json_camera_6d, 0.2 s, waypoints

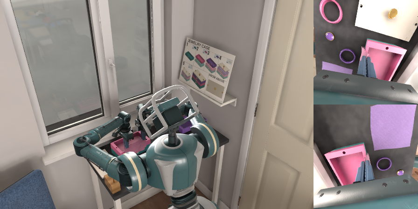R -84 211 1824, 2 86 52, 60 41 -69, 2. L -186 254 1763, 1 86 52, -60 -40 69, 2. Base. Camera 1240, -2 -85 -52
{"right": {"position": [-0.084, 0.211, 1.824], "rotation": [0.799, -0.322, 0.508, 0.601, 0.406, -0.688], "gripper": 0.002}, "left": {"position": [-0.186, 0.254, 1.763], "rotation": [-0.798, 0.319, -0.511, -0.602, -0.405, 0.688], "gripper": 0.002}, "base": [0.000, 0.000, 0.000]}

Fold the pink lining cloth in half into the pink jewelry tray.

{"right": {"position": [-0.087, 0.212, 1.830], "rotation": [0.799, -0.322, 0.508, 0.602, 0.406, -0.688], "gripper": 0.000}, "left": {"position": [-0.189, 0.254, 1.767], "rotation": [-0.798, 0.319, -0.511, -0.602, -0.405, 0.688], "gripper": 0.000}, "base": [0.000, 0.000, 0.000]}
